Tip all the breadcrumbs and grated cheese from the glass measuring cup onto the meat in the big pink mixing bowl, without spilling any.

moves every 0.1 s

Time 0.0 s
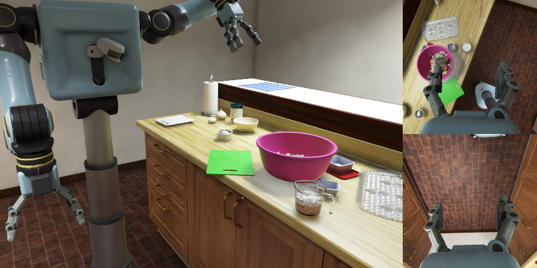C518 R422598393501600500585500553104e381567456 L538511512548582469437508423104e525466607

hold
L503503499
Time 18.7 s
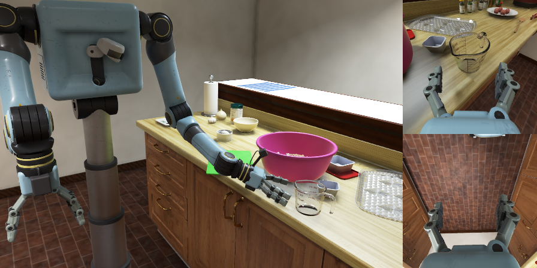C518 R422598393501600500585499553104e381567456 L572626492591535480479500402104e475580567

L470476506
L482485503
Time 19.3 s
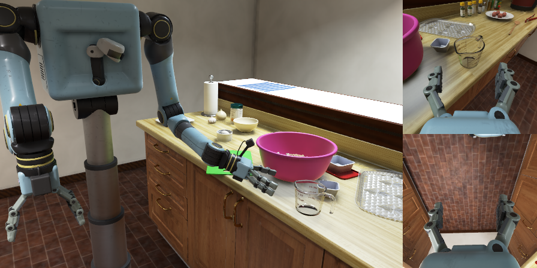C518 R422598393501600500585500553104e381567456 L563620494592535480479500402104e468581572

hold
hold
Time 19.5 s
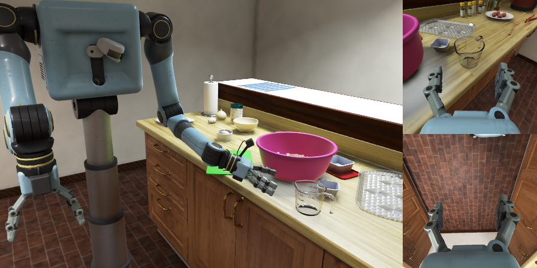C518 R422598393501600500585500553104e381567456 L563619494592535480479500402104e468581572

hold
hold
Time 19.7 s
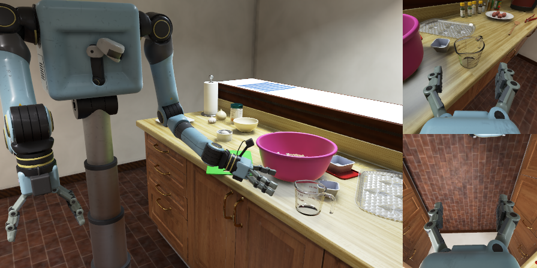C518 R422598393501600500585500553104e381567456 L563619494592535480479500402104e468581572

hold
hold
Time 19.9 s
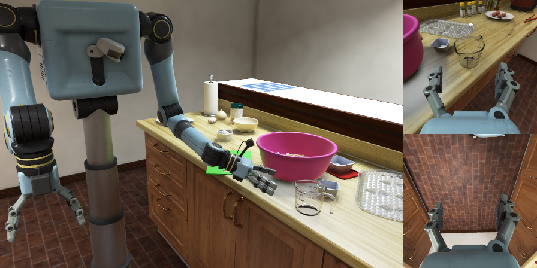C518 R422598393501600500585500553104e381567456 L563619494592535480479500402104e468581572

hold
hold
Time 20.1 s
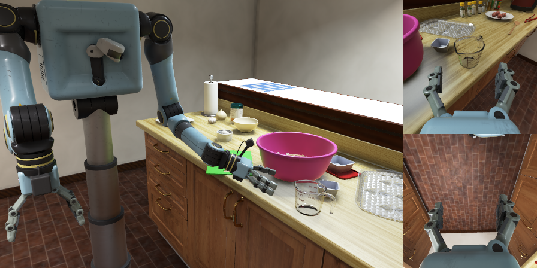C518 R422598393501600500585500553104e381567456 L563619494592535480479500402104e468581572

hold
hold
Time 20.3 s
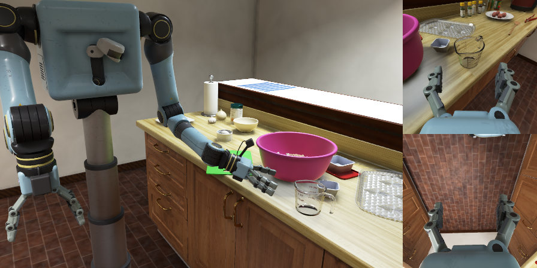C518 R422598393501600500585500553104e381567456 L563619494592535480479500402104e468581572

hold
hold
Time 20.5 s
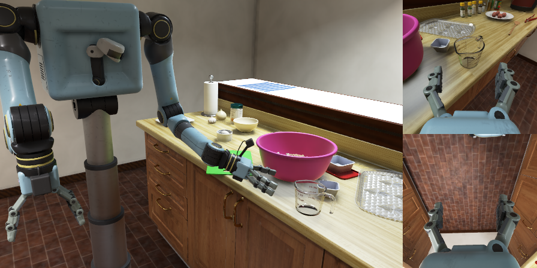C518 R422598393501600500585500553104e381567456 L563619494592535480479500402104e468581572

done
